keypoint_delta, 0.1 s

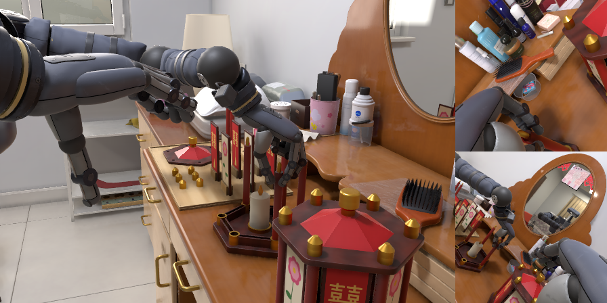R -94 140 413, 31 86 40, 53 -50 68, 96, tips 15 -12 123, 21 106 124, 4 106 125, -13 107 122, -28 104 102. L 95 301 735, 3 100 1, -100 3 7, 8, tips 15 -33 124, 24 -53 125, 6 -59 125, -10 -43 56, -22 -42 51. Base. Camera 462, 0 32 95, 100 -1 0

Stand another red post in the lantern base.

R500500500t500500500 L500492500494500500507500499t500504500i500495500m500497500r500501500l500500500 B500500500
